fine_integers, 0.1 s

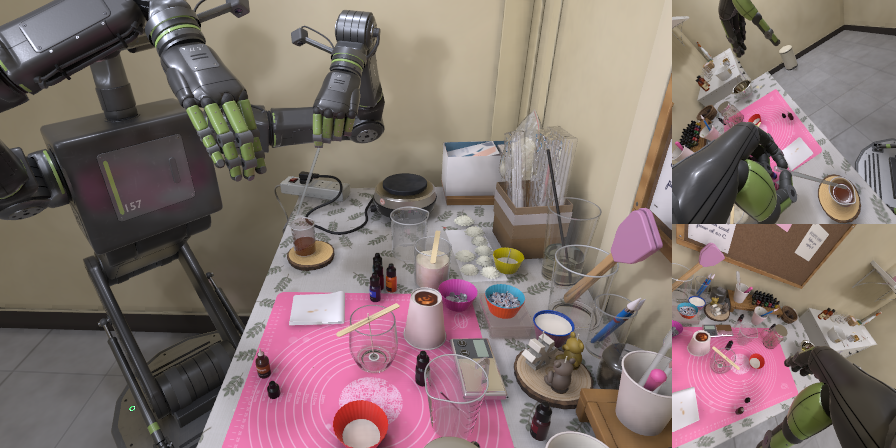R 477 23 350, 0 0 -100, 100 0 0, 96, tips 15 -12 123, 21 106 124, 4 106 125, -13 107 122, -28 104 102. L 340 262 261, -17 -13 -98, -64 77 1, 0, tips 19 -36 106, 19 -53 108, 7 -45 64, -10 -43 58, -22 -42 52. Camera 1001 -206 550, -70 52 -49, 62 78 -7
47679,2274,34998,-22195,-22230,41,9600,1492,-1201,12307,2112,10563,12425,393,10631,12533,-1256,10666,12163,-2816,10434,10224,34044,26152,26090,9926,-27597,914,0,1883,-3611,10616,1884,-5315,10839,660,-4450,6440,-983,-4261,5751,-2205,-4157,5220

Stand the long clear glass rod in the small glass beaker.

47657,2258,35011,-22193,-22227,18,9600,1492,-1201,12307,2112,10562,12425,393,10631,12533,-1256,10666,12164,-2816,10434,10224,35220,26716,24292,9953,-27637,911,24,1961,-3957,10448,1916,-5038,10674,655,-4440,6392,-991,-4272,5724,-2178,-4155,5222
